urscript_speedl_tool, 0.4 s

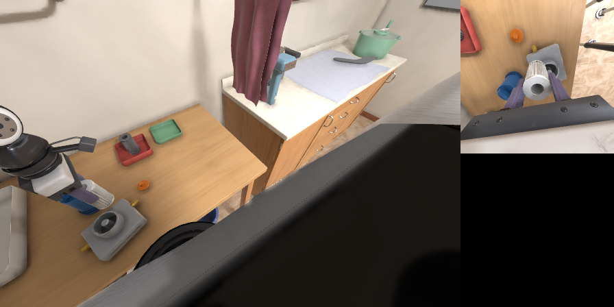R -367 372 167, -1 100 0, 72 1 -70, 46. Base. Camera 561, 0 79 62, 100 0 0

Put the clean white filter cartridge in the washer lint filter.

speedl(in_tool([-0.073, 0.063, 0.056, 0.00, 0.00, 0.00]), a=5)
rq_move(171)
set_base([0.000, 0.000, 0.000])
